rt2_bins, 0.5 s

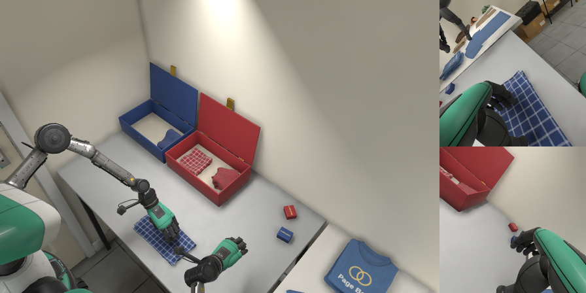R 522 -280 142, 27 3 -96, 96 8 28, 70, tips 15 4 124, 21 89 126, 4 89 125, -12 90 121, -27 92 108. L 461 0 30, 1 0 -100, 1 100 0, 60, tips 15 -9 124, 21 -84 125, 4 -84 125, -13 -85 121, -27 -86 110. Base. Camera 136 -615 1205, 50 47 -73, 68 -73 -1

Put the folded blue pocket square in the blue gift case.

0 128 128 128 128 128 128 70 128 128 128 128 128 128 128 128 128 128 128 128 128 128 128 128 130 122 128 128 128 95 128 128 128 128 128 128 128 128 128 128 128 128 128 128 128 128 128 128
